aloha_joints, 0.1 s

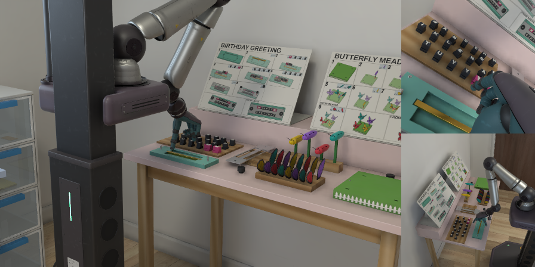R joints 19 64 20 136 7 -56 -19, 387 47 61, 3 7 -100, 100 -3 3, 72, tips 15 -13 123, 15 106 124, 6 44 75, -10 40 66, -22 39 59. Torso joints 771. Base. Camera -1005 -1055 589, 77 57 -27, 60 -80 2
[0.325, 1.119, 0.354, 2.370, 0.128, -0.985, -0.331, 0.75, 0.015, -0.013, 0.123, 0.015, 0.106, 0.124, 0.006, 0.044, 0.075, -0.010, 0.040, 0.066, -0.022, 0.039, 0.059, 0.771, 0.000, 0.000, 0.000]

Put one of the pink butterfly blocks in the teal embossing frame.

[0.330, 1.106, 0.352, 2.351, 0.121, -0.949, -0.336, 0.69, 0.015, -0.007, 0.125, 0.015, 0.101, 0.126, 0.006, 0.044, 0.075, -0.010, 0.040, 0.066, -0.021, 0.039, 0.059, 0.771, 0.000, 0.000, 0.000]
